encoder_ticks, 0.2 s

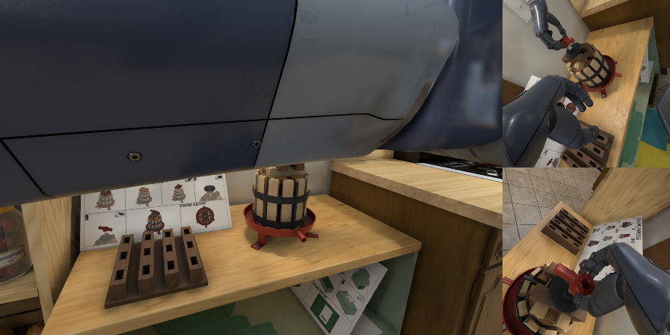R joints 62 92 -67 98 110 -79 -21, 458 -194 312, -3 0 -100, 50 87 -1, 26, tips 15 24 124, 24 65 125, 6 65 125, -11 42 56, -22 42 51. L joints 55 88 -54 113 112 -87 -11, 358 119 342, 0 0 -100, -26 97 0, 32, tips 15 -24 124, 24 -70 125, 6 -70 125, -10 -40 66, -21 -39 59. Torso joints 548. Base. Camera 99 425 383, 59 -77 -23, -79 -61 4
2751,3092,1280,3158,3295,1153,1807,26,15,24,124,24,65,125,6,65,125,-11,42,56,-22,42,51,2676,3055,1434,3337,3323,1056,1925,32,15,-24,124,24,-70,125,6,-70,125,-10,-40,66,-21,-39,59,548,0,0,2048

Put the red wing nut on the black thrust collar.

2753,3087,1278,3162,3291,1156,1806,12,17,49,117,22,51,121,6,52,120,-11,42,56,-22,42,51,2676,3054,1434,3338,3324,1056,1925,31,15,-24,124,24,-70,125,6,-70,125,-10,-40,66,-21,-39,59,549,0,0,2048
